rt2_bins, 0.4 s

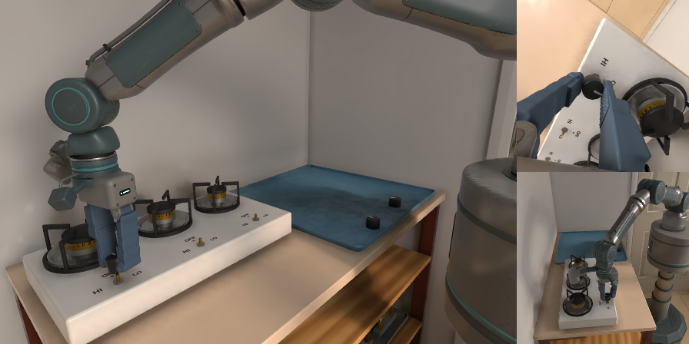R 425 610 103, 0 0 -100, 89 45 0, 32. Base. Camera -118 664 387, 81 -51 -28, -54 -84 -3

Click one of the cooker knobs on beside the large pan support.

0 127 130 120 129 128 126 175 128 128 128
